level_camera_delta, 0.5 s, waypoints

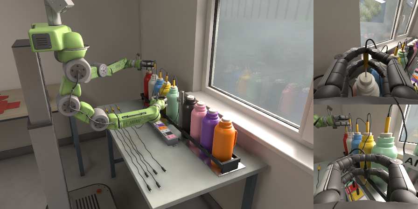R 20 571 1430, 20 1 98, 98 0 -20, 0, tips 19 -5 129, 18 4 129, -18 10 129, -18 -10 129. L -30 435 1807, 96 1 -27, -27 2 -96, 0, tips 19 8 146, 18 -8 146, -18 -11 146, -18 13 146. Base. Camera 791, 0 39 92, 100 1 0

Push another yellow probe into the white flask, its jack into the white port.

R500500500500500501500t500519485i500471474m500470476r500529477 L501552498499500500500t500484492i500522488m500524487r500476487 B499500500
